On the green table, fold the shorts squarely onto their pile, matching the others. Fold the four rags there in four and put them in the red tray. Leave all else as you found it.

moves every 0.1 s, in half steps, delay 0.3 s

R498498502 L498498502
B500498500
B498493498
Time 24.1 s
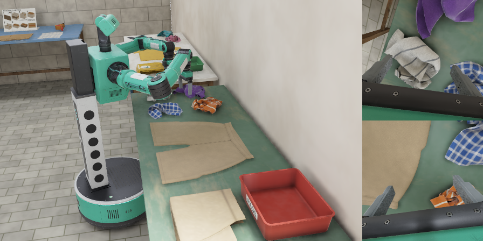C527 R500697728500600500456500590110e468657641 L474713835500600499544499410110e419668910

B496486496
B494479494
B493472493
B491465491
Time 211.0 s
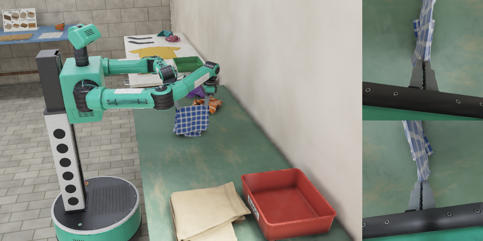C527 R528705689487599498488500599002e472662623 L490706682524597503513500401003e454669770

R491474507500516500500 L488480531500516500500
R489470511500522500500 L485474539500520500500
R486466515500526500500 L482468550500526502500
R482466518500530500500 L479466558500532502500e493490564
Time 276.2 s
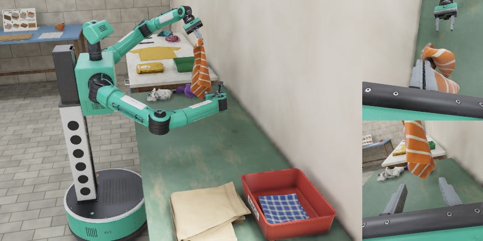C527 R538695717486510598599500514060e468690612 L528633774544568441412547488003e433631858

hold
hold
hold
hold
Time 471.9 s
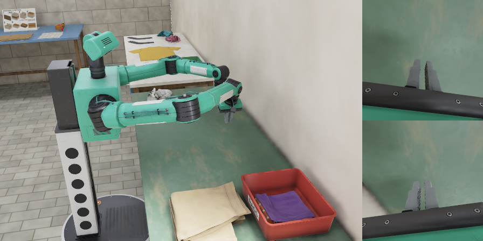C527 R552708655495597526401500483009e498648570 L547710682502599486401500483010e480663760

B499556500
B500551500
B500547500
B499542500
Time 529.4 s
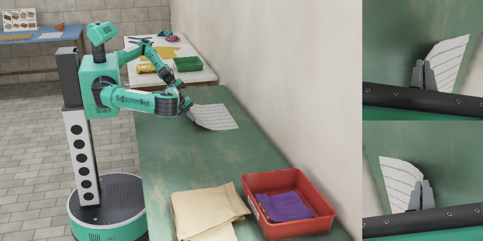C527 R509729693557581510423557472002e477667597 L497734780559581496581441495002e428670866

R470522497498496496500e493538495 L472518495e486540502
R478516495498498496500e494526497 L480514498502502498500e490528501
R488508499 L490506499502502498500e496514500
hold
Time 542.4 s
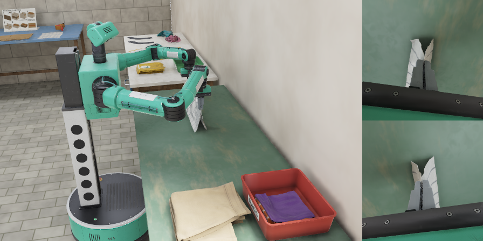C527 R519709695500600500401500485002e486671610 L506710777501600500599499516002e448669850

R447486492e486474478 L443488489e488494513
R439498489e485482474 L437498491
R435502490e487496476 L435504490
R447510492500500502500e490504483 L449512490500500502500
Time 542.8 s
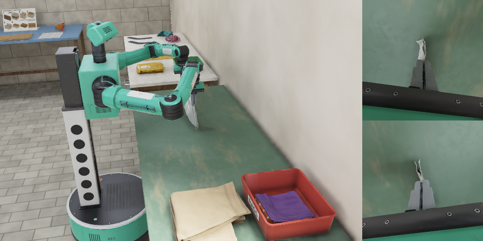C527 R509704693501600500401500484002e483666606 L495706775501600500599499516002e445667853

R470518497500500504500 L470518495500498504500
R492536497499500508500 L492534499499498508500
R508546501499500510500 L508546501499500510500
R524540503499500510500 L526542503499500512500
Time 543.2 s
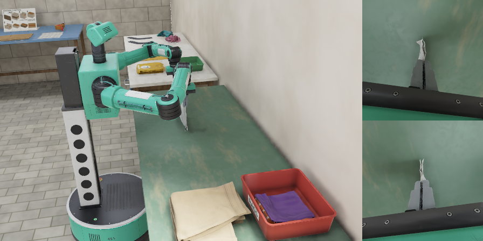C527 R498706691500600499401499484002e481666602 L485708773500600500599500517002e442668855

R538528506499500512500 L540528507497500512500
R545522507498500514500 L545520509497500512500
R547524510496500514500 L547522510499500512500
R545526507497500512500 L545526509498500514500e525508475
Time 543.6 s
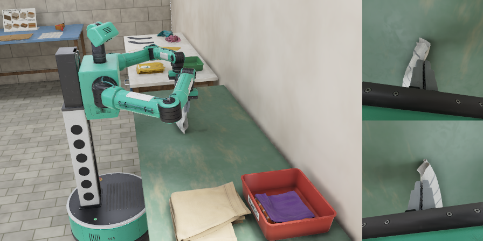C527 R503714692491600499402491484002e482671604 L490716774491600499598509517002e445673853

R541528507499500512500 L541528507498500514500
R540530507499500512500 L540528507497500512500
R538534506499500512500 L538532506497500512500
R538534506497500512500 L537534508498500514500
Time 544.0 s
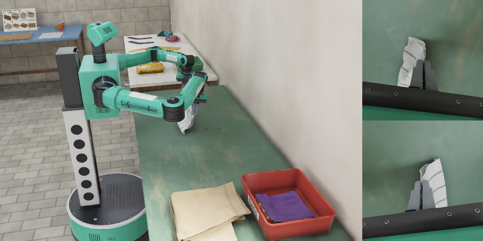C527 R513720694481598497403481484002e486673611 L499722776481598497597519517002e449675849

R536534504496500514500 L538536506498500514500
R536534504496500514500 L538534506498500514500
R536536506498500514500 L536534506498500514500
R534534506498500514500 L534534506496500514500
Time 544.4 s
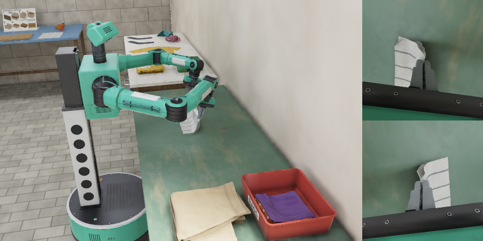C527 R522727695471596495406471485002e489677618 L508729777471596495594529516002e454679843

R534534506496500516500 L534534506496500516500
R534536506496500516500e517506562 L536534506498500516500
R534536506496500516500e516502568 L536534506498500516500
R532528504498500514500e513502564 L530530505498500516500
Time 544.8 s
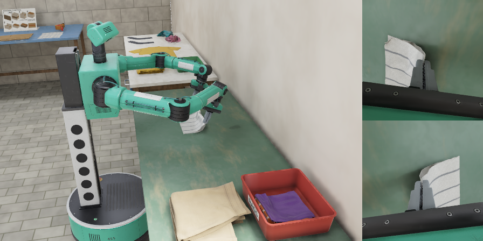C527 R529735697461592494410460485002e492681628 L516737779461592493591540515002e459683835

R524524503499500512500e511512562 L524524505498500514500
R518516502499500510500 L518518502499500510500
R510510503497500506500 L512510501499500506500
R504504500
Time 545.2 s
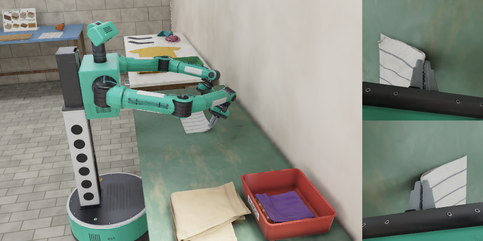C527 R536742698450587492415450486002e495681640 L523744780450586492585550515002e465686824

hold
R498498500500500502500
L498498500
hold
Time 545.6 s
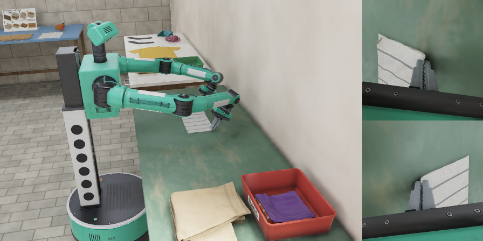C527 R538744698448585491416447487002e495683644 L524745780448585491584553515002e467686821

hold
R496496500
hold
hold
hold
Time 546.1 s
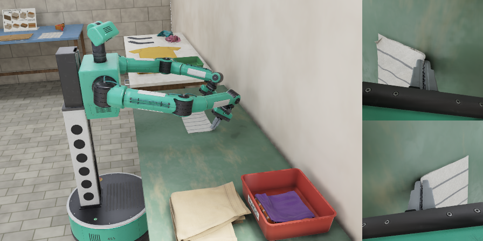C527 R538744698447585491417447487002e495683645 L524745780448585491584553515002e467686821

R498496500500500498514 L498494500500500498514
R500492500500500496522 L500492500500500498522
R506490501503500492500 L504490500501500494500
R512492501503500490500 L510492503501500490500
R518494502502500486500 L518492504502500484500
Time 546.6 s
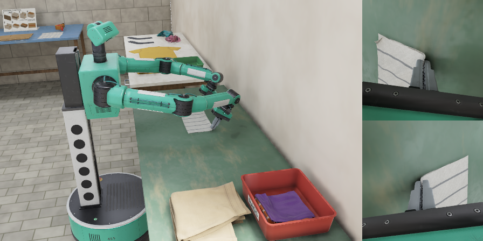C527 R538744698448585491416447486018e495682644 L525745780449585492584552515017e466686821

R524494503502500484500 L524494505502500482500
R524492503502500482500 L524490505504500482500
R520488502504500484500 L520488504504500484500
R514484502504500486500 L514484502502500486500
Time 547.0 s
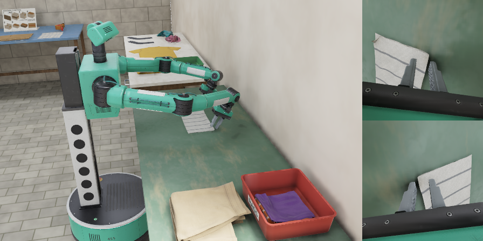C527 R541742699455589492412455486024e495680643 L528744781456589492588545515024e466684823

R508480503501500488500 L508482501501500488500
R504482502501500490500 L504482500501500492500
R500486500501498494500 L500484500501500494500
R500486500502496496500 L496484500501502494500
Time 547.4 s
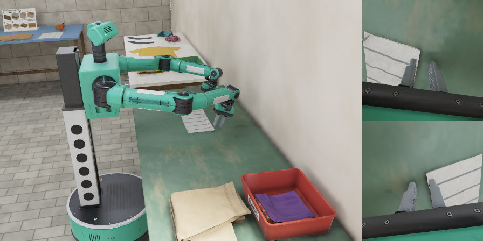C527 R546740699465593495408464485024e495678641 L532741781466594494592535516024e465682825

R498482504502490496505 L490482499501506494496e497486510
R495474505504484496500 L482474496499510492500
R493466509507480495508 L476466495497514488496
R492464513511474493500 L473462493498518484500
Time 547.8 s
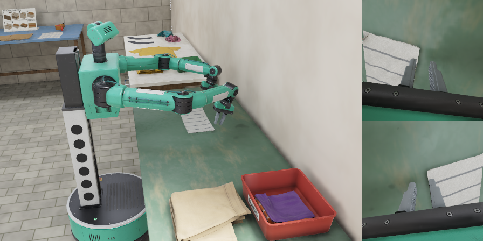C527 R546737700469595495407469483024e495676639 L532738781470595495594530515024e464680827

R490468515511470493503 L469466492498520482500
R490480517511468493500 L467480492498520484500
R489490523513468495503 L467494492499520488496
R487496527514468498500 L465500492501520492500
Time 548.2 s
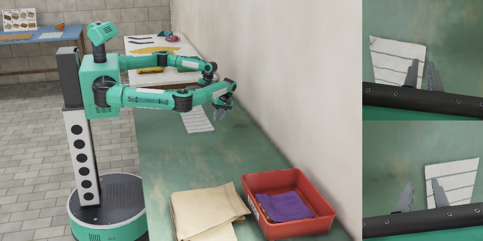C527 R545730702475597496411475463036e495673637 L527731780481598497598519502016e460677835

R482498530514468498500 L465500492501518494500
R480496532512468497500 L463500492499518492500
R480496534512468497505 L463500492499518492497
R479496538515468496500 L463500492499518492500e484494520
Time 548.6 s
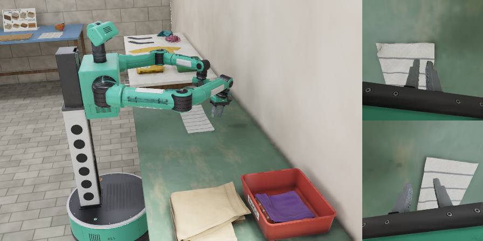C527 R543729707478598499420481444039e495673636 L521730779488599499599512490012e456677841

R479498538515468496503 L465500492501518492500e486496516
R480498536512468497500 L465498492501520492500e484500518
R480498536512468497503 L465500492499518494500
R480498536512468497500 L468500494499518494500
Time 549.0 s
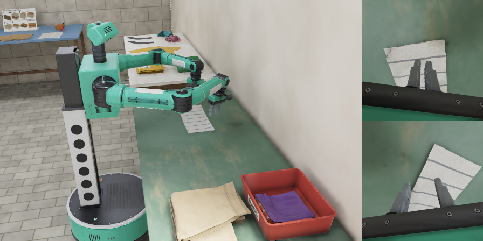C527 R539728714480598504435490425047e495674637 L513731777494600500597506477009e452676846

R482498534510466499503 L471502493501518494503
R484502532508466501500 L473504493500516496503
R484504532504466502504 L475506493500514498495
R484508530502466504500 L477508493500512500500
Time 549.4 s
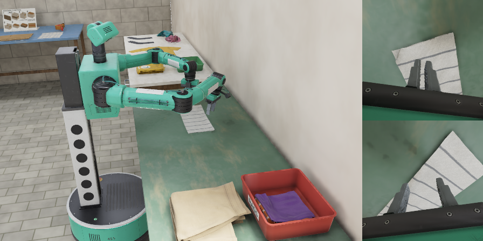C527 R536728722481598507454498411053e495676640 L507731776499600500593501464011e448677849

R486510531500466504503 L477510493500512500495
R486514531500466502500 L479512493500514500500
R486514531500466502500 L479512493500514500500
R487514525502470502500 L481512494500512502500
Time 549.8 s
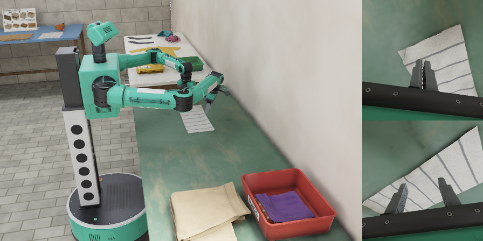C527 R533730729477597505478500402060e496677648 L502733774501600500589499455000e447678851

R490512521502474502503 L485510494500510502500
R492510515500480502500 L491508495500508500500
R495506511500486502500 L493504495
L496502498500502500500
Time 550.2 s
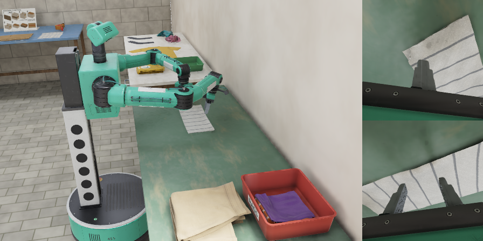C527 R530734735475597499503500400063e496678656 L498736773500600500584500446000e446679851

hold
R498498498 L498498498
hold
hold
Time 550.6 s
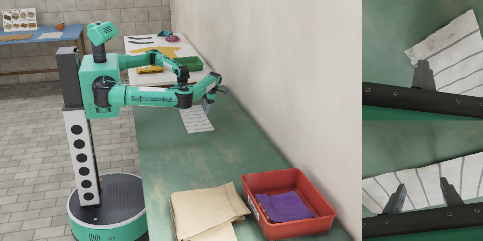C527 R530735737474596497510500400063e496679659 L497737773500600500583500444000e446680851

hold
hold
R498498496
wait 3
L498500498
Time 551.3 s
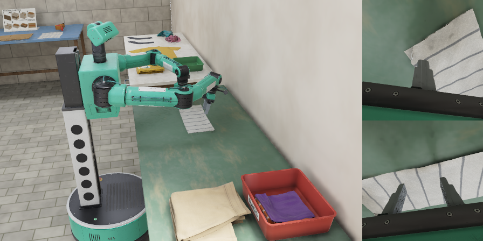C527 R530735737474597497510500400063e496679658 L497737773500600500583500444000e446680851

L498504498500498500500
L498510498500496500500
L496512500500496500500
L494516499500494500500
L492518499500494498500
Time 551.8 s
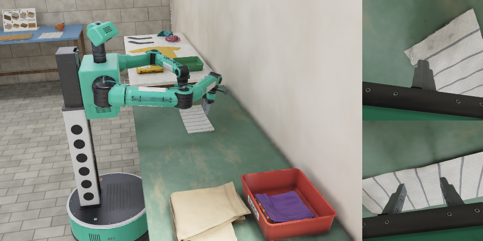C527 R530735737474597497510500400063e496679658 L497738773500600500583500445000e446681851

L492518499500494498500
L492516501500494500500
L492516503e498502502
L489516505
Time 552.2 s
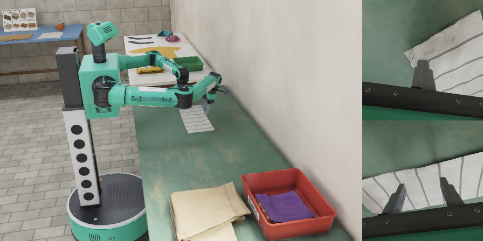C527 R530735737474597497510500400063e496679658 L496741773501600500585499448000e445683852

L485510506
L481504508
L481502510
L481502508
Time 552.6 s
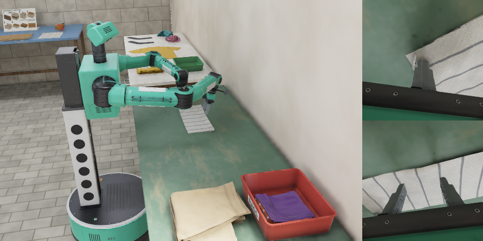C527 R530735737474596497510500400063e496679658 L494745774500600500586500450000e443683853

L485504506
L492506503
L496506500
L498506498
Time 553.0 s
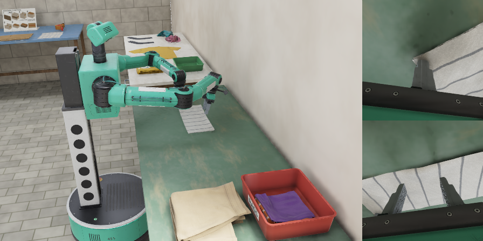C527 R530735737474597497510500400063e496679658 L491746776500600500586499450000e441684855

L498504498
hold
hold
hold
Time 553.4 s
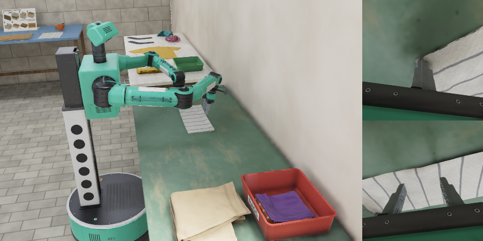C527 R530735737474597497510500400063e496679658 L490747776501600500586499450000e440684855

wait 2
L496498500
L496492500
L498482498
L498472498502502500510
R496498498 L501466494502506498508
L503464490502510498504
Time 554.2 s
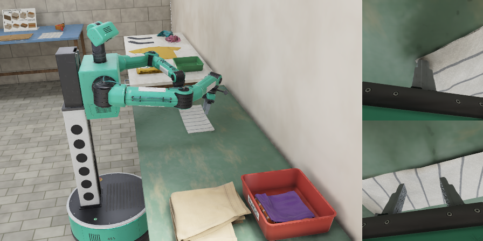C527 R530735737474596497510500400063e496679658 L490746777500600500586500450000e440684856

L508468487502512498500
L510474485502510500503
L508480487502508500500
L505484491500506500500
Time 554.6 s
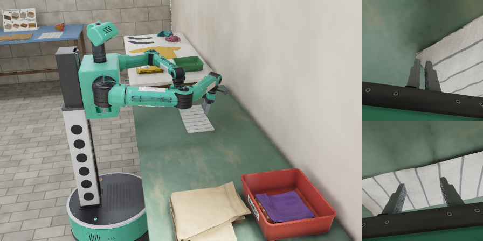C527 R530735737474597497509500400063e496679658 L491738775501600501582500443012e442681855

hold
hold
L498498498
hold
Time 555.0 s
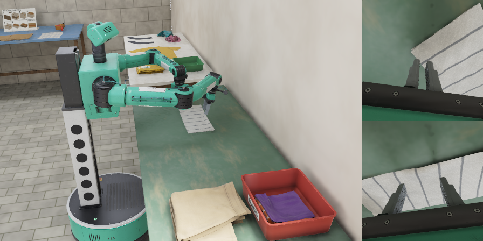C527 R530735737474597497510500400063e496679658 L492736773501600501581500441012e444679853

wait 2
L501496492502504498503
R498500500 L502494484502508498511
R498502500500498500500 L505490474502514498500
L506488466502520498511e525492477
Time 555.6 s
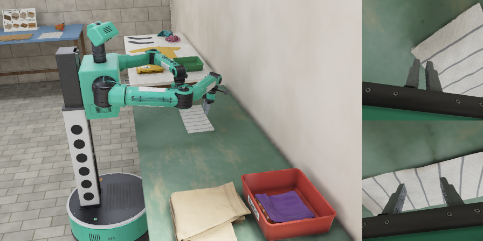C527 R530735737474597497510500400063e496679658 L493736773501600502580500440015e445679853

R496502500500498500500 L509488457502526496500e532486469
R496504500500498498500 L510488451502530496510e537490460
R496506502500496500500 L510490447504532496500
R498504502 L510492445504532496507
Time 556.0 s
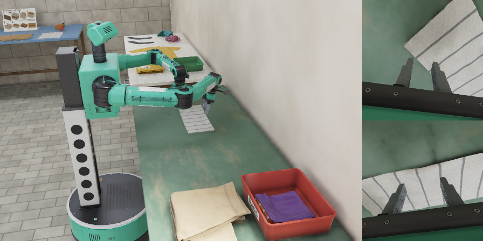C527 R530735737474596497511500401063e496679659 L494734766503600503571499430034e450677848

R496504502500498500500 L511498443502530496500
R496504500500498498500 L513502441502530496506
R496504502500496498500 L513504439503530494500
R496504502500496500503 L511506437503530494506
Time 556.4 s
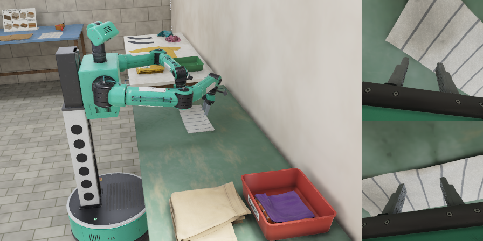C527 R529737738474596496513500401063e496680660 L497733754507600504551500414057e457677839

R496502502 L511510439503530494500
R496502502500498500500 L510514445503530494500e525504455
R498504502 L509520457500526496500e518504466
R498504502500498500500 L506524466500520498503
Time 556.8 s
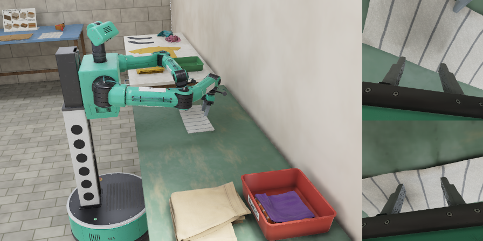C527 R529738738474597496515500401066e496680660 L500735742511599504533500406063e464678828

L503522478500512498500
L500518486498508498500
R496498500 L499510494
L498502498500502500500
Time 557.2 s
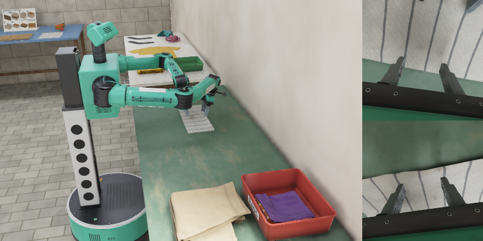C527 R529739739474596495516500401066e496681661 L501739735514599503519501402066e467679822

hold
hold
R498500500 L500500500
R498502500 L500502500
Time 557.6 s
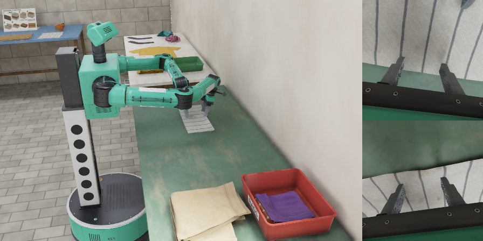C527 R529739739474596495516500401066e496681661 L501741734514599503516500401066e467680822

R498506500 L498506500
R498510500 L498508500
R498512500 L496512498
R496512500 L496514498
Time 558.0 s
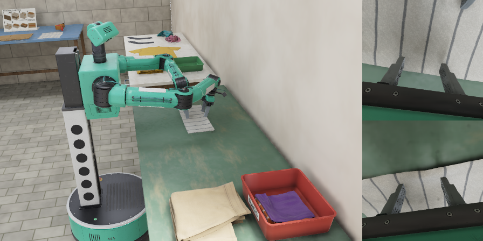C527 R529740739474596495516500401066e496681661 L501742734514599503517500401066e467680822

R496514500 L496514498
R498514500 L498514500
R498512500 L498512500
R498508500 L498510500
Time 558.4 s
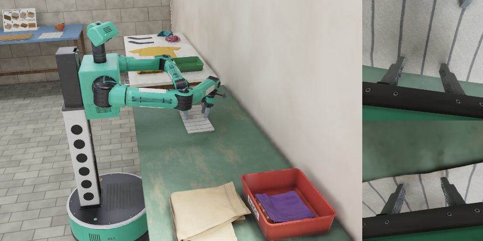C527 R528743739474596495516500401066e496683661 L501745734514599502517500401066e467682822

R498506500500498500497 L498506498
R498504500500498500496 L498506498
R498504500500500500500
R498504498500500500503
